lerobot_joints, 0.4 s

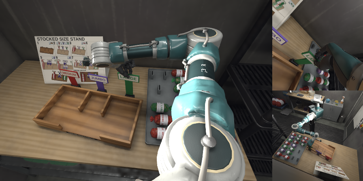R joints 90 78 -97 115 49 -110 93, 414 -454 1039, -29 -20 -94, 39 -92 8, 1, tips 15 37 124, 24 53 126, 6 53 125, -10 43 56, -22 42 51. Torso joints 758. Base. Head -55 48. Camera 98 -70 1478, 38 -55 -75, -82 -57 0
{"j1.pos": 90.2, "j2.pos": 78.4, "j3.pos": -97.1, "j4.pos": 115.0, "j5.pos": 49.2, "j6.pos": -110.1, "j7.pos": 92.8, "grip.pos": 1, "thumb_x.pos": 15.0, "thumb_y.pos": 37.3, "thumb_z.pos": 123.9, "index_x.pos": 23.8, "index_y.pos": 53.0, "index_z.pos": 125.6, "middle_x.pos": 5.8, "middle_y.pos": 53.0, "middle_z.pos": 125.1, "ring_x.pos": -10.3, "ring_y.pos": 42.7, "ring_z.pos": 55.6, "little_x.pos": -22.0, "little_y.pos": 41.8, "little_z.pos": 51.0, "t1.pos": 758.4, "forward.pos": 0.0, "left.pos": 0.0, "turn_left.pos": 0.0, "pan.pos": -55.0, "tilt.pos": 48.0}

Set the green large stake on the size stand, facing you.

{"j1.pos": 89.6, "j2.pos": 78.4, "j3.pos": -97.4, "j4.pos": 115.1, "j5.pos": 48.8, "j6.pos": -109.3, "j7.pos": 93.0, "grip.pos": 0, "thumb_x.pos": 17.2, "thumb_y.pos": 57.0, "thumb_z.pos": 116.2, "index_x.pos": 21.5, "index_y.pos": 43.5, "index_z.pos": 121.5, "middle_x.pos": 5.3, "middle_y.pos": 44.7, "middle_z.pos": 120.8, "ring_x.pos": -10.5, "ring_y.pos": 42.9, "ring_z.pos": 55.3, "little_x.pos": -21.3, "little_y.pos": 41.0, "little_z.pos": 51.6, "t1.pos": 758.4, "forward.pos": 0.1, "left.pos": 0.1, "turn_left.pos": 0.0, "pan.pos": -54.9, "tilt.pos": 48.0}
